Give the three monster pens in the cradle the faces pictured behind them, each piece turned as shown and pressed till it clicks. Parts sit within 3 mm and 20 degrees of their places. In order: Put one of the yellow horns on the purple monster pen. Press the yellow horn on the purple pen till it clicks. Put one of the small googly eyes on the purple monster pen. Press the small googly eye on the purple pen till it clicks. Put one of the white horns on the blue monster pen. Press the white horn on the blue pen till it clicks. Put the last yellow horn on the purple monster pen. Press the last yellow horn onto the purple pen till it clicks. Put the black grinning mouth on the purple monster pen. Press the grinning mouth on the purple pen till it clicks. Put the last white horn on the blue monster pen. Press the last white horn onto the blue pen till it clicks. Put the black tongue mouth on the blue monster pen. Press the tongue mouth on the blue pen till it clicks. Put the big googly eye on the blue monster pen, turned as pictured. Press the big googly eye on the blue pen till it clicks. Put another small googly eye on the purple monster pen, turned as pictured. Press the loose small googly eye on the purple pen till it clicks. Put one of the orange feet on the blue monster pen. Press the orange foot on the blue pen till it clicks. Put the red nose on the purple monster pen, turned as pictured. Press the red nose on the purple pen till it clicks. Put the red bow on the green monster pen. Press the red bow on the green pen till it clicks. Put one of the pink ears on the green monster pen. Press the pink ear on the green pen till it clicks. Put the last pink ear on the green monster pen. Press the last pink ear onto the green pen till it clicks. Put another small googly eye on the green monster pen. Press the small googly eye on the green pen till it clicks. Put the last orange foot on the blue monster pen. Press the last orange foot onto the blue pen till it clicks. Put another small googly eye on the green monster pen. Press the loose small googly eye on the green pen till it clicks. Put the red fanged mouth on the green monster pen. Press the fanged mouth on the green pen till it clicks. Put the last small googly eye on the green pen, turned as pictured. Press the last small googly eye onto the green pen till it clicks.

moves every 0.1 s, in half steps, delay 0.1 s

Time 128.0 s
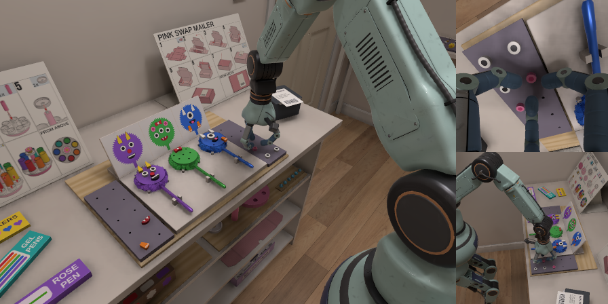C538 R528637440500600500401500515028t500478632i519511633m481511632e546511384

hold
R500500500
R500502500t500506500i495498500m504498500
R500512500
R500522500i495497500m504498500
R500522500t500504500i495497500m504498500
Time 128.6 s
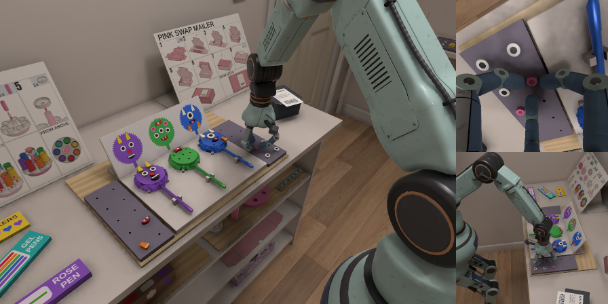C538 R528639440500600500401500515021t500482633i516509633m483510633e545512385

R501516498t500503500i496497500m504498500
Rt500504500i495497500m504497500
R500502500t500504500i495497500m504497500
Rt500500499i498499498m502499498
Rt500502497i496497496m505498496
